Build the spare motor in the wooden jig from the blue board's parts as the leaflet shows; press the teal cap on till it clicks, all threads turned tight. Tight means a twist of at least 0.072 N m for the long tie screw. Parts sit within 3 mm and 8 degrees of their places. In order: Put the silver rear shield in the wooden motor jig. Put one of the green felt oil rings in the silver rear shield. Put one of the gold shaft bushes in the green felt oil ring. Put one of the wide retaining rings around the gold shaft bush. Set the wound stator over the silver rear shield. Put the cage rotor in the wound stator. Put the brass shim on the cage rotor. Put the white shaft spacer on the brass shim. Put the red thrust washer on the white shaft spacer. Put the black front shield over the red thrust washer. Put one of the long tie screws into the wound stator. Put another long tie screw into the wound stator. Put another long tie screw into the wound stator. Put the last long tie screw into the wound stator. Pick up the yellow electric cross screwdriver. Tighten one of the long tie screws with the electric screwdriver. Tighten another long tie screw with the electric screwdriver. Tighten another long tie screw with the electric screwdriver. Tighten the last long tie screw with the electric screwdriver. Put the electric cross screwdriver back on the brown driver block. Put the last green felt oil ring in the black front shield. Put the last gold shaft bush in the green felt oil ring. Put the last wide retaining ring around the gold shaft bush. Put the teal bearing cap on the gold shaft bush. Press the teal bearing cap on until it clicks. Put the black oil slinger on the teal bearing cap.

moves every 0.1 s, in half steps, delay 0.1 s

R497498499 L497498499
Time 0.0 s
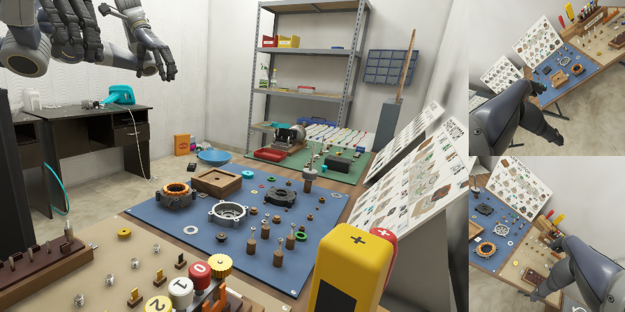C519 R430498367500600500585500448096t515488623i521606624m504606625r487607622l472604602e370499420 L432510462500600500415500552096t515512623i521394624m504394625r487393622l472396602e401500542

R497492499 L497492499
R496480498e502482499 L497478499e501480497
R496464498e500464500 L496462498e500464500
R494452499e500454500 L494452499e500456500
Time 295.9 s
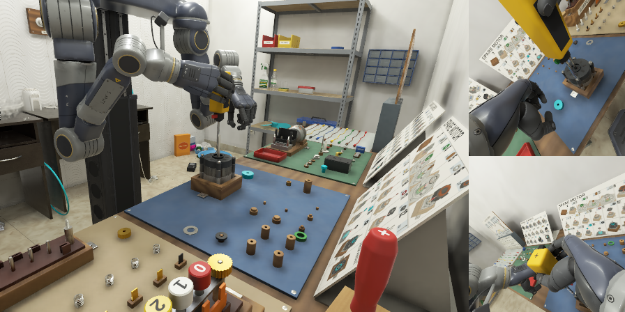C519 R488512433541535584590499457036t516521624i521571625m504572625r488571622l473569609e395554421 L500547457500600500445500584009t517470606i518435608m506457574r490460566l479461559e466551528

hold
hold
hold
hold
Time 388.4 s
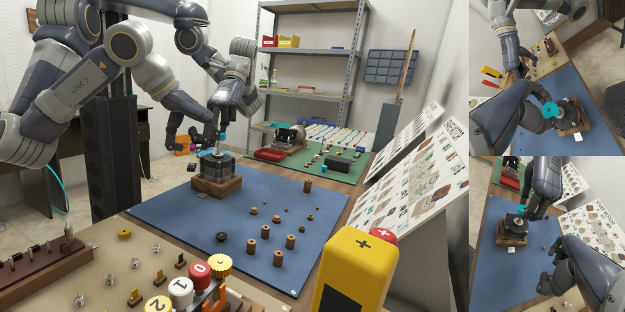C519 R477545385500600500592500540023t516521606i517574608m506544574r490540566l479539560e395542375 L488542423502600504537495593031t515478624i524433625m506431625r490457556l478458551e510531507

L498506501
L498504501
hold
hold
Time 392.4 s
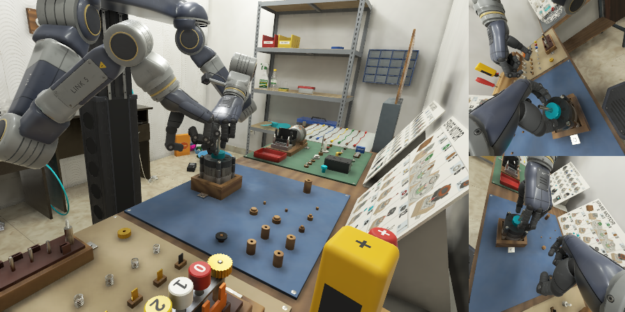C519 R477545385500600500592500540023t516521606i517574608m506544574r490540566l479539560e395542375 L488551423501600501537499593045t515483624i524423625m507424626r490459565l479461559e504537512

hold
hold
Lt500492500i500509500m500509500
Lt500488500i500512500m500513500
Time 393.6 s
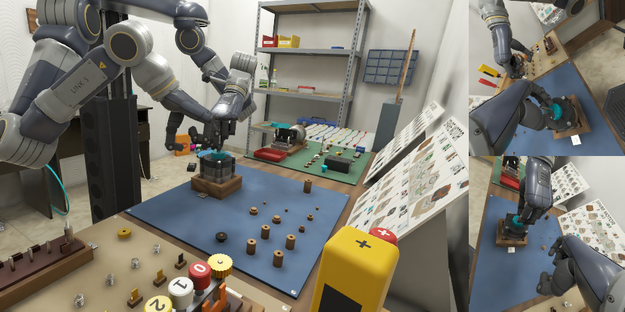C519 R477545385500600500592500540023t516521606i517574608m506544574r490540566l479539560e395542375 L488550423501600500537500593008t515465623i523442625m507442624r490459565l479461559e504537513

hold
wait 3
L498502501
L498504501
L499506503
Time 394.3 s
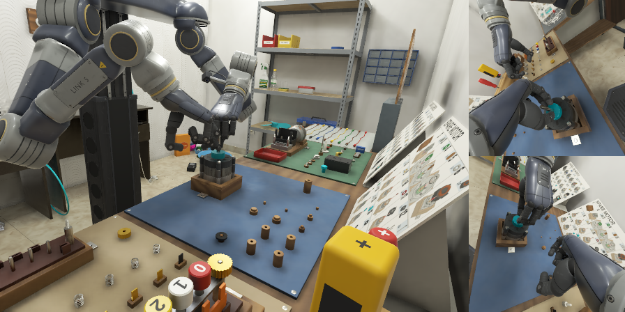C519 R477545385500600500592500540023t516521606i517574608m506544574r490540566l479539560e395542375 L488550423501600500537500593013t515467624i524439625m507439625r490459566l478461560e504537513

L499506503
L498506501
L498506501
L498506501
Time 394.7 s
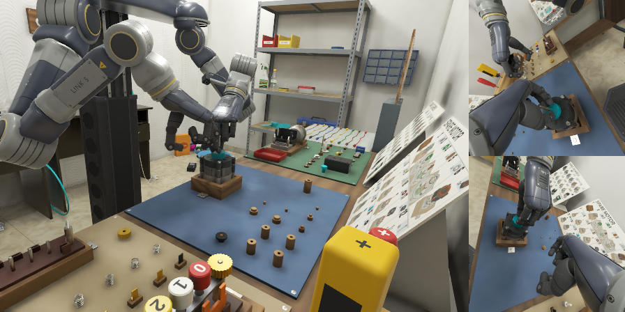C519 R477545385500600500592500540023t516521606i517574608m506544574r490540566l479539560e395542375 L488552423500600500537500593013t515467624i524439625m507439625r490459566l478461560e503537513

L498510501
hold
hold
hold
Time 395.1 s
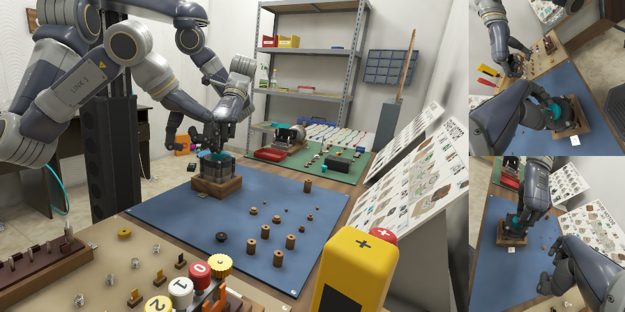C519 R477545386500600500592500540023t516521606i517574608m506544574r490540566l479539560e395541375 L488552423501600500537500593013t515467624i524440625m507439625r490459566l478461560e502538513

hold
Lt499500501
Lm499500500
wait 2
L500502500t500504500i500496500m501496500
L500496500t500514500i500488500m501488500
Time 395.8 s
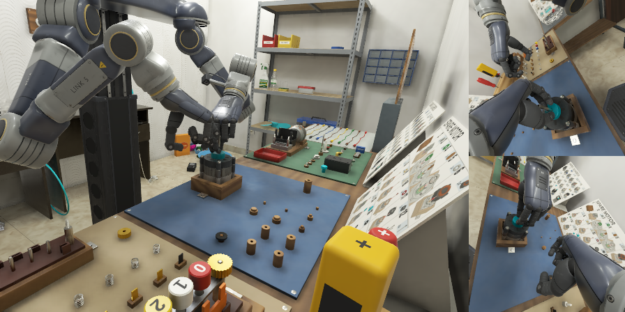C519 R477545385500600500592500540023t516521606i517574608m506544574r490540566l479539560e395541375 L488552423501600500537499593012t515467625i524439625m506439625r490459566l478461560e503537513

L501492502498500501500t500522499i500484500m500484500
L498490504t500516499m500488500
L498492504t500506500
L498494501t500499500
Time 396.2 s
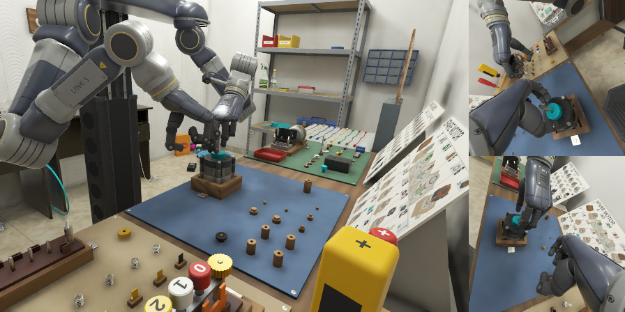C519 R477545385500600500592500540023t516521606i517574608m506544574r490540566l479539560e395542375 L488551423500600500537500593048t515486624i524423625m506423625r490459566l478461560e503537513

hold
hold
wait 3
L498502501
L498506501
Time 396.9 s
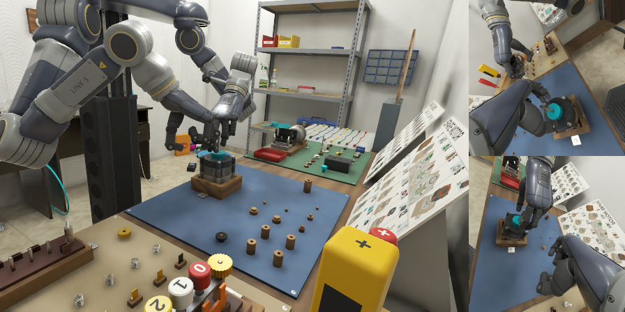C519 R477545385500600500592500540023t516521606i517574608m506544574r490540566l479539560e395542375 L488550423500600500537500593047t515484624i524422625m506422625r490459566l478461560e503537513

L499508503
L499510503
L498512501
L497510502
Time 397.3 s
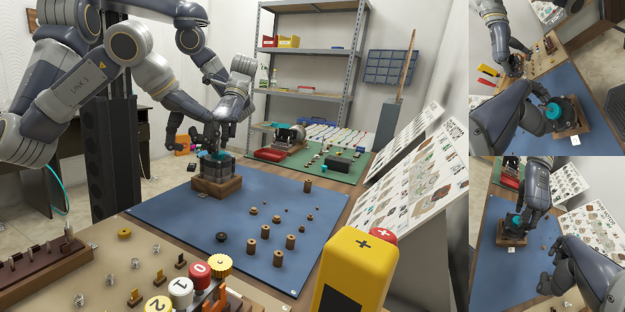C519 R477545385500600500592500540023t516521606i517574608m506544574r490540566l479539560e395542375 L488552423500600500537500593047t515484624i524422625m506422625r490459566l478461560e502538513

L498508501
L498506501
L498504501
hold
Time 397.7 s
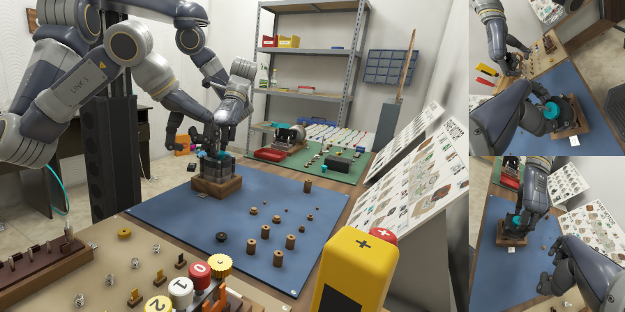C519 R477545385500600500592500540023t516521606i517574608m506544574r490540566l479539560e395542375 L488554423500600500537500593047t515484624i524422625m506422625r490459566l478461560e501539514

L499500503
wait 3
Lt500495500i500505500m500505500
hold
Lt500495500i500505500m500505500
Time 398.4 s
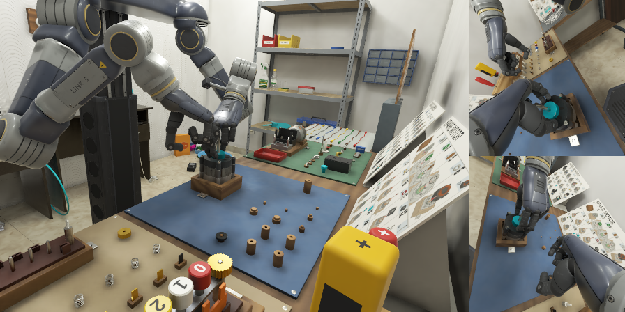C519 R477545385500600500592500540023t516521606i517574608m506544574r490540566l479539560e395542375 L488554423500600500537500593045t515483624i524423625m506424625r490459566l478461560e501539514

Lt500496500i500505500m500505500
Lt500497500i500505500m500505500
Lt500501500i500505500m500505500
Lt500499500i500501500m500501500
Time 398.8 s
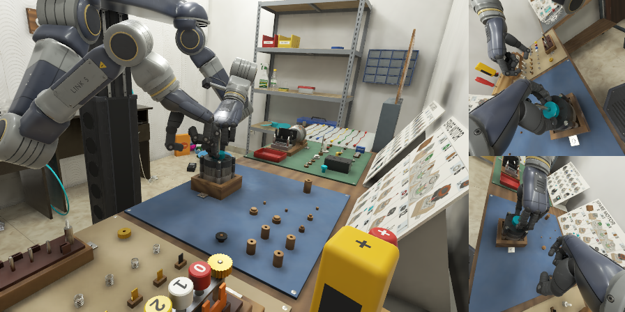C519 R477545385500600500592500540023t516521606i517574608m506544574r490540566l479539560e395542375 L488554423500600500537500593034t515479624i524431626m506430626r490459566l478461560e501539514

Lt500492498i499503499m500503498r500500498l501500498
Lt501486497i499505498m500505497r500500497l501500497
Lt501485497i499506498m500507497r500500497
Lr500500497l501500497
L498496501i499507499r500500497
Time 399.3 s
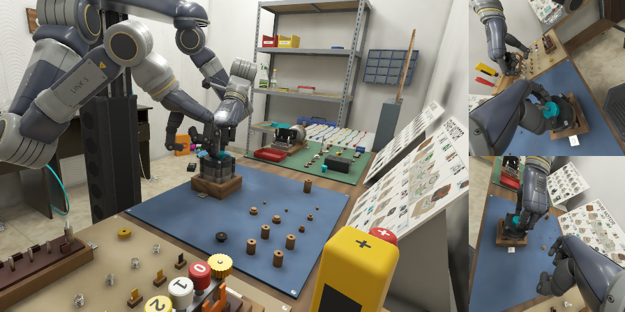C519 R477545385500600500592500540023t516521606i517574608m506544574r490540566l479539560e395542375 L488554423500600500537500593031t515477624i523431625m506431625r490459564l479461557e501539514

Lr500500497l501500498
L498494501r500500497l500500498
hold
Lr500499497l500500498
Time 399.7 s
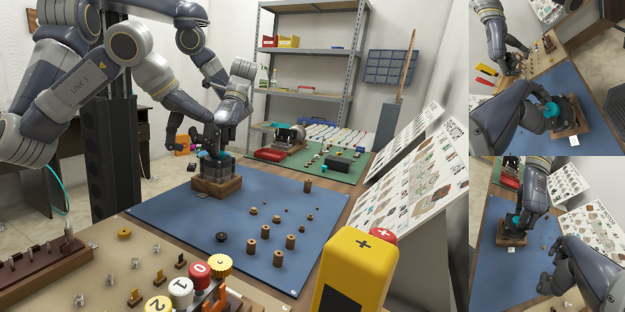C519 R477545385500600500592500540023t516521606i517574608m506544574r490540566l479539560e395542375 L488554423500600500537500593031t515477624i523431625m507431625r490460560l479461554e501539514

hold
hold
Lr499499498l500499499
hold
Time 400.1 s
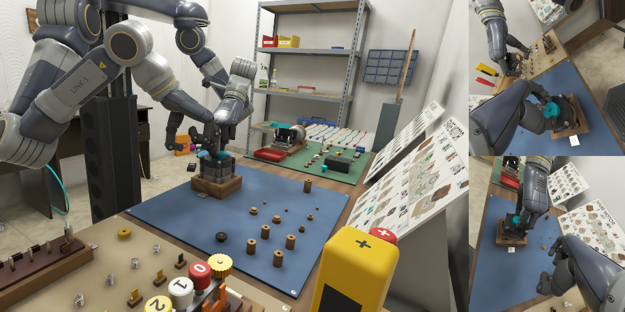C519 R477545385500600500592500540023t516521606i517574608m506544574r490540566l479539560e395541375 L488554423500600500537500593030t515477624i523432625m507431625r491459558l479461552e501539514

Lt500492498i500504499m500505499r499499499
Lt499497499i500502499m500502500r500499501l500499500
Lt500498500i500502500m500503500r500500502l500499502
L499500503t500497500i500502500r500500502
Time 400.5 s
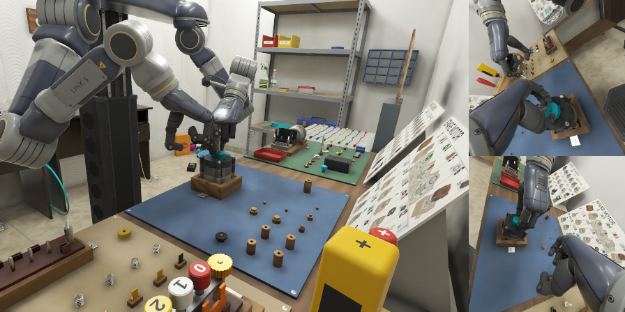C519 R477545385500600500592500540023t516521606i517574608m506544574r490540566l479539560e395541375 L488553423500600500537500593023t515472623i523434625m507433624r490458557l478460552e502538513

L499492503t500495500i500503500m500503500
L499490503t500495499i500503499m500504499
L498490501t500494498m499505498r500500499l501500499
L497498502t501493498i500505499m499506498
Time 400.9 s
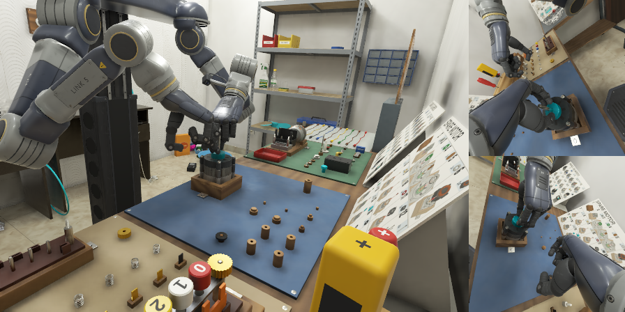C519 R477545385500600500592500540023t516521606i517574608m506544574r490540566l479539560e395542375 L488552423500600500537500593017t515468623i523437625m507436624r490458559l478459553e502538513

L497508502t501493499r500499498
L499514503t499504503i500500501m501501502r500502508l500502507
L499514503t499510503i500500502m501500503
L499514503m500501502
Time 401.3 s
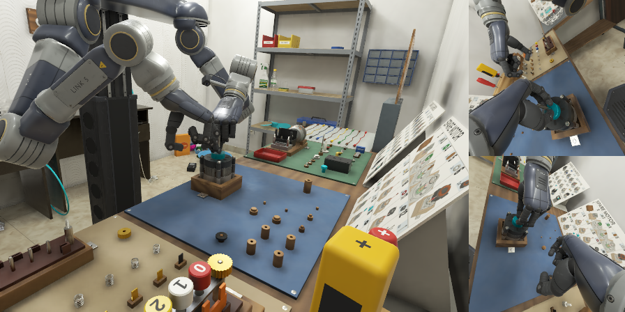C519 R477545385500600500592500540023t516521606i517574608m506544574r490540566l479539560e395541375 L488552423500600499537501593007t516463622i523441624m506441623r490458559l479460554e502538513

L501500502500500500500i501501501m500503501
Li501502501m500504501
Li500504500m500505500
L498502504i500505500m500505500
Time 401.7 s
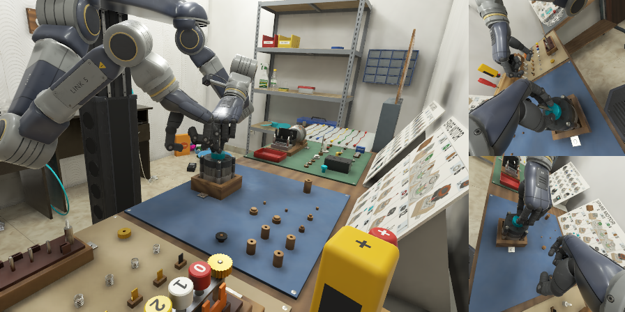C519 R477545385500600500592500540023t516521606i517574608m506544574r490540566l479539560e395542375 L488552422500600499537501593013t515472624i524443625m506444625r490460566l478461560e501538513

Li500506500m500504500
Lt500492499i499503499m500502499l501500499
Lt501485497i498505497m500504497r500500497l501500497
Lt501482496i498507497m499506497
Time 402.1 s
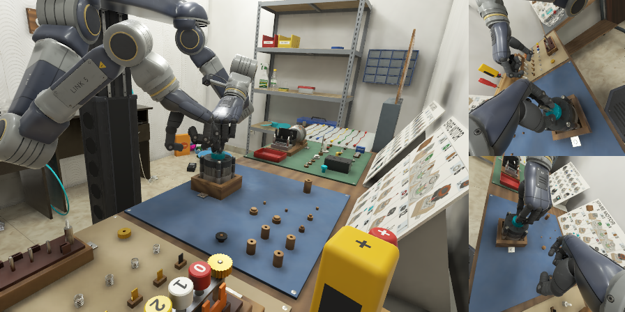C519 R477545385500600500592500540023t516521606i517574608m506544574r490540566l479539560e395542375 L488552422500600498537501593008t515471624i524447626m506449625r490460566l478461559e501538513

Li499505498r500500497l501500497
Lt501494498i499503499m500503499r500500499l500500499
L497498502503500501500t500501500i500501499m500498500r500500501l500500501
Lt500504501i500499500m501496501r500500502
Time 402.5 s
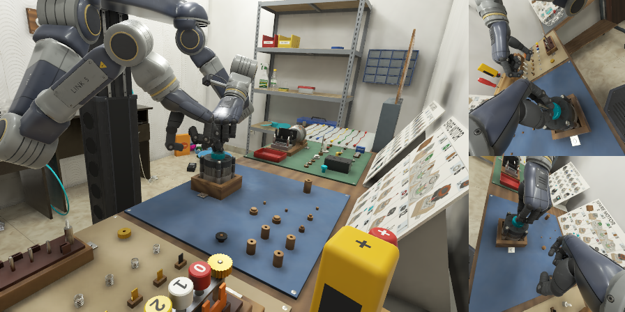C519 R477545385500600500592500540023t516521606i517574608m506544574r490540566l479539560e395542375 L488552423500600499537501593000t515462623i523450625m506452623r490460562l479461556e501539514

L497498502502500499500t500505501i500498500m501495501
Lt500505500i500497500m501495501
L497500502t500502500
L498504501t500499499
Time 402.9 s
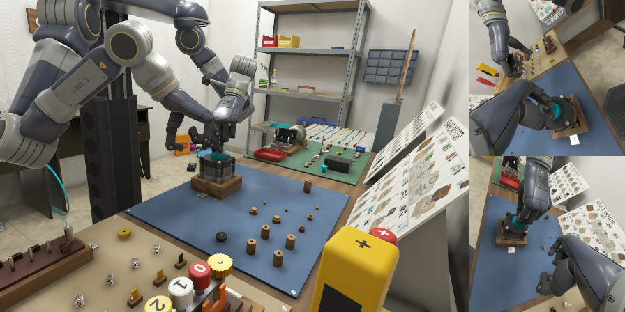C519 R477545385500600500592500540023t516521606i517574608m506544574r490540566l479539560e395542375 L488552423500600501537499593004t515467624i524447625m506448624r490460564l479461558e502538513

L498506501t500496500i499500500
L499510503
L499512503t501495500
L500516500t501495500
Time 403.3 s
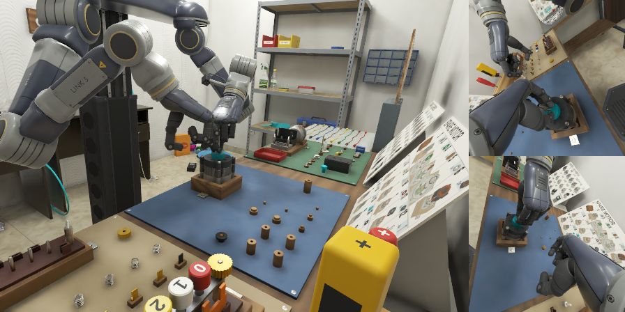C519 R477545386500600500592500540023t516521606i517574608m506544574r490540566l479539560e395541375 L488552423500600500537500593006t515467624i523446625m507446624r490460564l479461558e502538513

Lt501495499
Lm499501499
Lt500495498
hold
Lt501494499i501500500
Lt501493499
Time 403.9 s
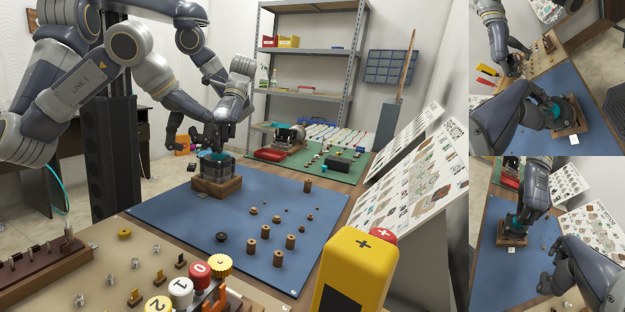C519 R477545386500600500592500540023t516521606i517574608m506544574r490540566l479539560e395541375 L488552423501600501537499593005t515466624i523446624m506446624r490460564l479461558e502538513

hold
L497516499t500493498
L497514499t500497498i500494499m501495500
L497506499t500508500i501483500m501480501r500500501l500500501
L496498498t500517500i501477500m501476501l500500502
L497492499t500520501i501475500m500481501r500500501
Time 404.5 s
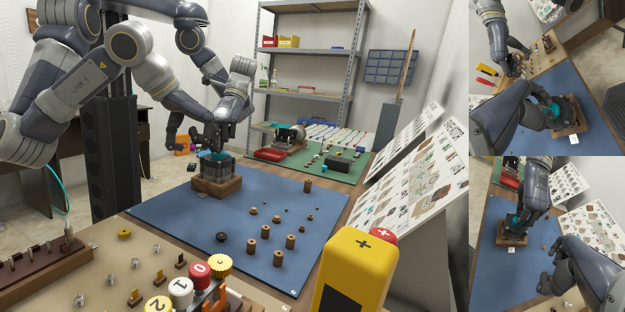C519 R477545385500600500592500540023t516521606i517574608m506544574r490540566l479539560e395542375 L488552423500600501537499593019t515469623i524436624m507434624r490460565l479461558e502538513

L498490501t500512501i499485500m499489501
L499492503i499498501m499498501
Li500504501m500502500r500500501
Li500505501
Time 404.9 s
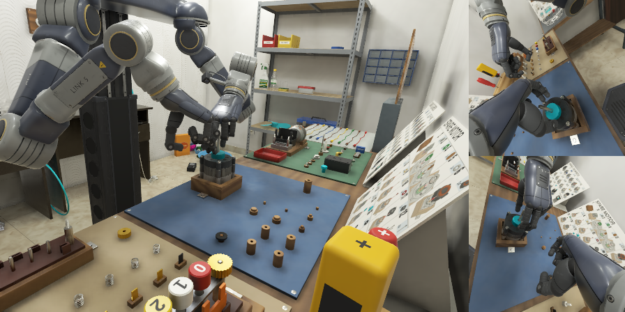C519 R477545385500600500592500540023t516521606i517574608m506544574r490540566l479539560e395542375 L488551423500600501537499593050t515485624i524419625m506420626r490460566l478461559e503538512

Lt500499500
hold
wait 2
L498502501
L498506501
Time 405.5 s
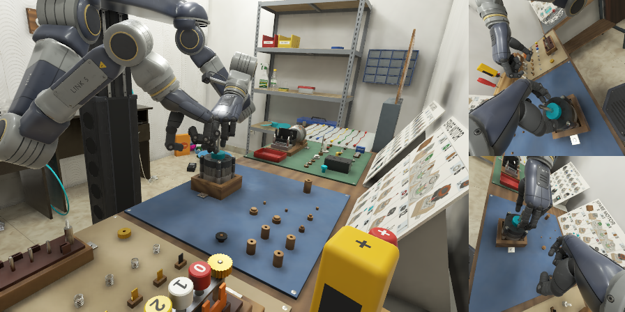C519 R477545385500600500592500540023t516521606i517574608m506544574r490540566l479539560e395541375 L488551423500600501537499593047t515484624i524422625m506422625r490460566l478461560e503538512

L498508501
L499510503
L499512503
L498512501
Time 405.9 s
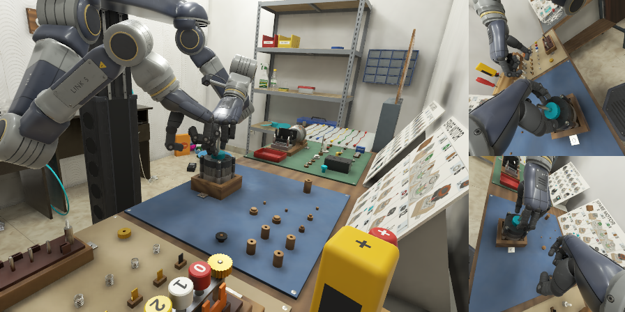C519 R477545385500600500592500540023t516521606i517574608m506544574r490540566l479539560e395541375 L488553423500600501537499593047t515484624i524422625m506422625r490460566l478461560e502538513

L498512501
L498510501
L498506501
hold
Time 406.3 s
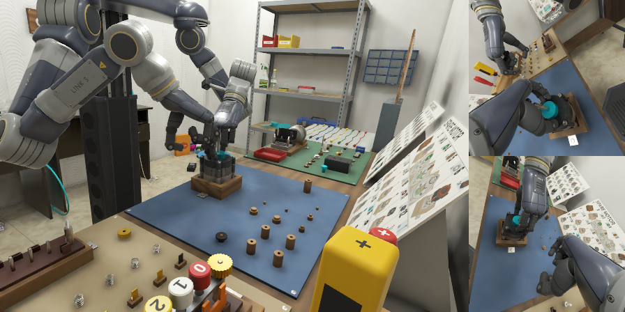C519 R477545385500600500592500540023t516521606i517574608m506544574r490540566l479539560e395541375 L488555423500600501537499593047t515484624i524422625m506422625r490460566l478461560e500540514

hold
L498500504
hold
L498500501
hold
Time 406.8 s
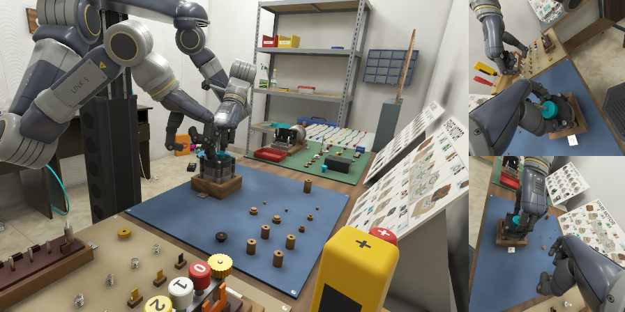C519 R477545385500600500592500540023t516521606i517574608m506544574r490540566l479539560e395541375 L488556423500600501537499593047t515484624i524422625m506422625r490460566l478461560e500540514

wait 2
Lt500498500i500503500m500502500
Lt500495500i500505500m500505500
Li500505500
Lt500496500i500505500m500505500
Lt500496500i500505500m500505500
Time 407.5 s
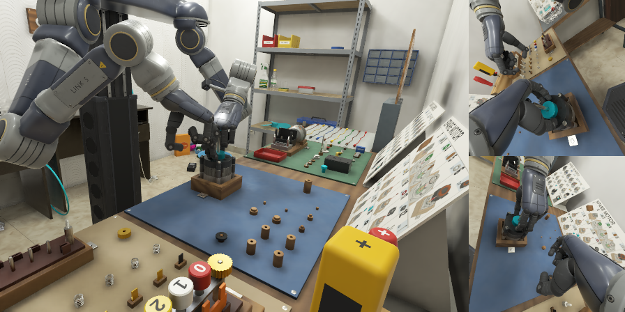C519 R477545385500600500592500540023t516521606i517574608m506544574r490540566l479539560e395542375 L488556423500600501537499593039t515480624i524426625m506426625r490460566l478461560e500540514

Lt500496500i500505500m500505500
Lt500496500i500505500m500505500
Lt499495500i500505500m500505500
Lt499495500i500506500m500499500
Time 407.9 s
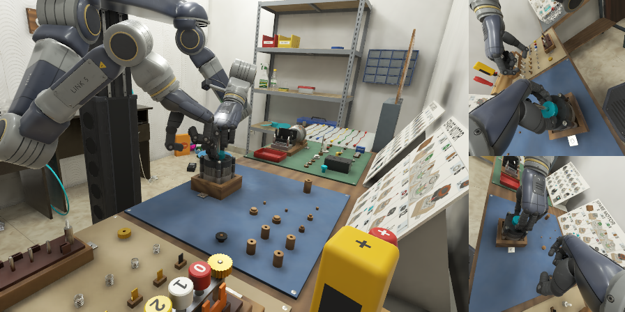C519 R477545385500600500592500540023t516521606i517574608m506544574r490540566l479539560e395542375 L488556423500600501537499593030t516477625i524432626m506431625r490460566l478461560e500540514

Lt499500500i500506500m500499500
Li500507500
Lt500494499i499503499m500504499
Lt501487497i498505498m500507498r500500498l501500498
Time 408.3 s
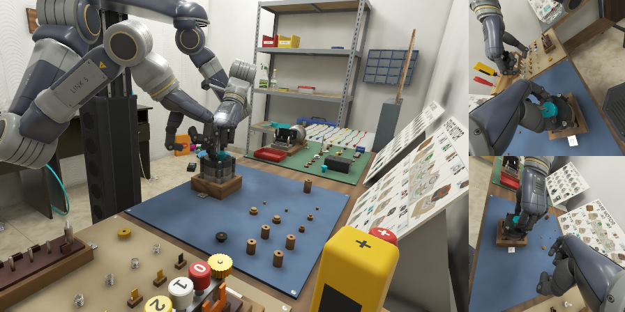C519 R477545385500600500592500540023t516521606i517574608m506544574r490540566l479539560e395542375 L488555423500600500537499593028t515477625i525437626m506430626r490460566l478461560e500540514

Lt501482495i498507497m500508497r500500497
Lt501483496m500508498r500500497l501500497
L501500502r500500497
L503500501r500500497l501500498
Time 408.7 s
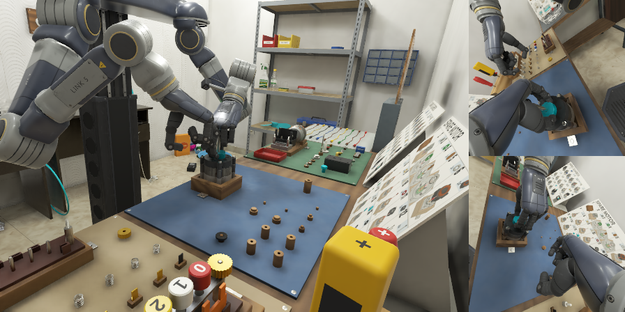C519 R477545385500600500592500540023t516521606i517574608m506544574r490540566l479539560e395541375 L488555423500600501537499593024t516473624i524436625m506432625r490460564l479461557e500540514

L503500501m500508497r500500497l501499498
L502500499r500500497l500500498
Lt500485496r500500497l500500498
L503500501i498507498l500500498
